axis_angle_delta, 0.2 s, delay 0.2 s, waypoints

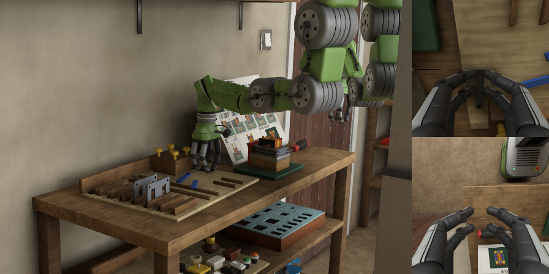R 329 -504 136, 0 0 -100, 0 100 0, 22, tips 19 -19 147, 18 19 146, -18 19 147, -18 -19 146. L 547 29 24, 0 0 -100, 1 100 0, 11, tips 19 13 147, 18 -14 147, -18 -15 146, -18 14 147. Base. Camera -518 1488 536, 58 -79 -22, -80 -59 2

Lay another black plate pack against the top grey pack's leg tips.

right position: 0.0 0.0 0.0; rotation: 0.91 0.41 0.02 0.3; gripper: 2.2; index: 0.0 0.0 0.0; middle: 0.0 0.0 -0.1; ring: 0.0 -0.1 0.0
left position: 0.0 0.0 0.0; rotation: -0.14 -0.10 -0.98 0.5; gripper: 1.0; thumb: 0.0 0.1 0.0; index: 0.0 -0.1 0.0; middle: 0.0 0.0 0.1; ring: 0.0 -0.6 0.0
base: 0.0 0.0 0.0
